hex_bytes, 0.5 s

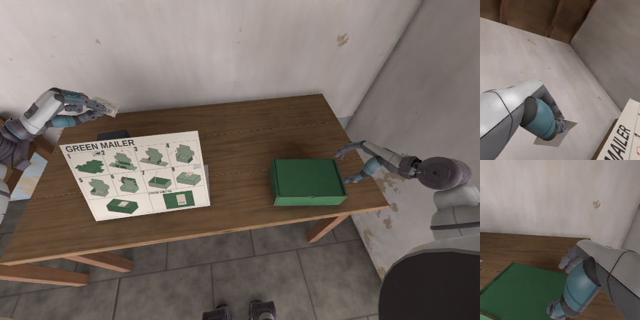R 365 593 387, -53 84 7, -2 -9 100, 80, tips 21 8 153, 29 108 155, 6 108 154. L -437 419 482, 60 55 59, -36 84 -41, 0, tips 21 -51 152, 25 -66 154, 9 -56 78. Base. Camera 743, 0 82 57, 100 0 0

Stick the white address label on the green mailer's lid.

800800800800800800536800800800800800800800800800BF45CFB867C1877809FEE800800800800800800800800800800800800
